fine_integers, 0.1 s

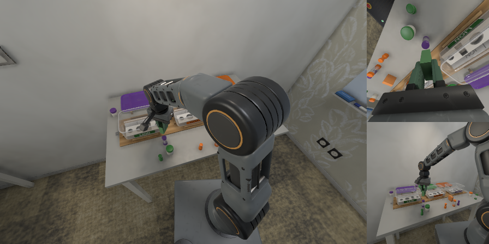R 396 245 140, 0 0 -100, 38 92 0, 19. Base. Head -2 52. Camera 15 164 642, 61 -2 -79, -3 -100 0
39612,24452,14032,-6091,-30797,23,1911,0,0,0,-348,9097

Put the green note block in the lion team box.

41393,26804,14822,-3656,-31182,27,1523,3,0,0,-368,9100
